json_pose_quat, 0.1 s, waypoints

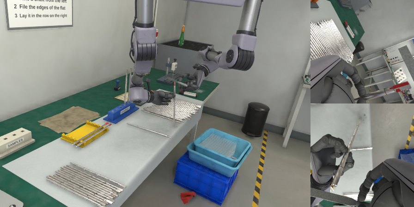R 214 -41 269, -19 98 2, -32 -4 -95, 0, tips 15 34 109, 21 52 110, 5 45 62, -12 43 55, -28 40 51. L 264 -58 181, -36 -93 7, -87 36 35, 0, tips 15 -37 108, 21 -53 109, 5 -45 63, -12 -43 55, -28 -40 51. Base. Camera -938 417 646, 89 -27 -38, -24 -96 11
{"right": {"position": [0.214, -0.041, 0.269], "rotation": [0.691, -0.697, 0.049, 0.185], "gripper": 0.000, "thumb": [0.015, 0.034, 0.109], "index": [0.021, 0.052, 0.110], "middle": [0.005, 0.045, 0.062], "ring": [-0.012, 0.043, 0.055], "little": [-0.028, 0.040, 0.051]}, "left": {"position": [0.264, -0.058, 0.181], "rotation": [0.665, 0.480, -0.487, 0.301], "gripper": 0.000, "thumb": [0.015, -0.037, 0.108], "index": [0.021, -0.053, 0.109], "middle": [0.005, -0.045, 0.063], "ring": [-0.012, -0.043, 0.055], "little": [-0.028, -0.040, 0.051]}, "base": [0.000, 0.000, 0.000]}

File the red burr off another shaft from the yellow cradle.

{"right": {"position": [0.192, -0.045, 0.266], "rotation": [0.703, -0.686, 0.026, 0.184], "gripper": 0.001, "thumb": [0.019, 0.052, 0.099], "index": [0.020, 0.037, 0.098], "ring": [-0.012, 0.043, 0.056], "little": [-0.027, 0.040, 0.052]}, "left": {"position": [0.245, -0.059, 0.177], "rotation": [0.655, 0.436, -0.554, 0.272], "thumb": [0.018, -0.052, 0.100], "index": [0.021, -0.040, 0.100], "middle": [0.005, -0.044, 0.064], "ring": [-0.012, -0.042, 0.056]}}
